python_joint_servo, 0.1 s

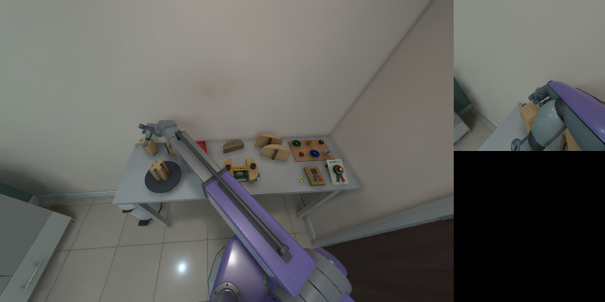R joints -60 91 219 25 -41 26, 401 791 193, -42 55 -72, 80 60 0, 80, tips 15 0 122, 21 95 121, 4 96 123, -13 96 119, -28 95 102. Torso joints 616. Base. Camera 26 198 789, 58 20 -79, 33 -94 0
arm.servo_j([-1.042, 1.589, 0.219, 0.443, -0.713, 0.462])
arm.gripper.move(0.080)
arm.move_thumb(0.015, 0.000, 0.122)
arm.move_index(0.021, 0.095, 0.121)
arm.move_middle(0.004, 0.096, 0.123)
arm.move_ring(-0.013, 0.096, 0.119)
arm.move_little(-0.028, 0.095, 0.102)
torso.move(0.616)
base.move(0.000, 0.000, 0.000)

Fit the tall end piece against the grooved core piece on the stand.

arm.servo_j([-1.084, 1.590, 0.221, 0.180, -0.650, 0.778])
arm.gripper.move(0.081)
arm.move_thumb(0.015, 0.000, 0.121)
arm.move_index(0.022, 0.096, 0.121)
arm.move_little(-0.028, 0.094, 0.103)
